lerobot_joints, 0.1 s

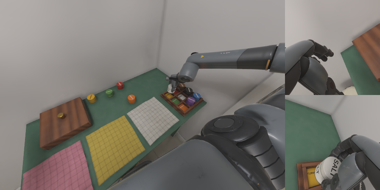R joints 36 116 -55 118 -114 44 -110, 462 -429 914, 0 1 -100, 86 -51 0, 45, tips 17 16 123, 26 77 125, 6 77 125, -14 43 57. L joints -11 57 35 138 58 -99 34, 420 438 1059, 0 -1 -100, -96 -26 0, 96, tips 17 13 122, 29 -106 123, 6 -107 125, -18 -107 121. Torso joints 626. Base. Head -26 49. Camera 120 -34 1378, 59 -29 -75, -44 -90 0
{"right_j1.pos": 36.2, "right_j2.pos": 115.6, "right_j3.pos": -55.2, "right_j4.pos": 118.4, "right_j5.pos": -113.7, "right_j6.pos": 44.1, "right_j7.pos": -109.9, "right_grip.pos": 46, "right_thumb_x.pos": 16.6, "right_thumb_y.pos": 16.1, "right_thumb_z.pos": 123.3, "right_index_x.pos": 26.3, "right_index_y.pos": 77.3, "right_index_z.pos": 124.9, "right_middle_x.pos": 5.6, "right_middle_y.pos": 76.8, "right_middle_z.pos": 124.7, "right_ring_x.pos": -13.5, "right_ring_y.pos": 42.6, "right_ring_z.pos": 56.5, "left_j1.pos": -10.8, "left_j2.pos": 57.1, "left_j3.pos": 35.5, "left_j4.pos": 138.0, "left_j5.pos": 57.5, "left_j6.pos": -98.8, "left_j7.pos": 33.8, "left_grip.pos": 100, "left_thumb_x.pos": 16.8, "left_thumb_y.pos": 12.6, "left_thumb_z.pos": 122.0, "left_index_x.pos": 29.1, "left_index_y.pos": -106.0, "left_index_z.pos": 123.5, "left_middle_x.pos": 5.6, "left_middle_y.pos": -106.9, "left_middle_z.pos": 124.6, "left_ring_x.pos": -18.0, "left_ring_y.pos": -107.0, "left_ring_z.pos": 121.0, "t1.pos": 625.8, "forward.pos": 0.0, "left.pos": 0.0, "turn_left.pos": 0.0, "pan.pos": -25.8, "tilt.pos": 48.7}

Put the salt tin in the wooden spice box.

{"right_j1.pos": 34.3, "right_j2.pos": 120.8, "right_j3.pos": -57.6, "right_j4.pos": 118.1, "right_j5.pos": -111.2, "right_j6.pos": 38.7, "right_j7.pos": -110.9, "right_grip.pos": 31, "right_thumb_x.pos": 18.3, "right_thumb_y.pos": 36.0, "right_thumb_z.pos": 119.3, "right_index_x.pos": 25.3, "right_index_y.pos": 68.0, "right_index_z.pos": 122.9, "right_middle_x.pos": 5.6, "right_middle_y.pos": 66.2, "right_middle_z.pos": 122.1, "right_ring_x.pos": -13.4, "right_ring_y.pos": 42.6, "right_ring_z.pos": 56.4, "left_j1.pos": -10.8, "left_j2.pos": 57.1, "left_j3.pos": 35.5, "left_j4.pos": 138.0, "left_j5.pos": 57.5, "left_j6.pos": -98.8, "left_j7.pos": 33.8, "left_grip.pos": 100, "left_thumb_x.pos": 16.8, "left_thumb_y.pos": 12.6, "left_thumb_z.pos": 122.0, "left_index_x.pos": 29.1, "left_index_y.pos": -105.9, "left_index_z.pos": 123.5, "left_middle_x.pos": 5.6, "left_middle_y.pos": -106.9, "left_middle_z.pos": 124.6, "left_ring_x.pos": -18.0, "left_ring_y.pos": -107.0, "left_ring_z.pos": 121.0, "t1.pos": 625.8, "forward.pos": 0.0, "left.pos": 0.0, "turn_left.pos": 0.0, "pan.pos": -25.8, "tilt.pos": 48.7}
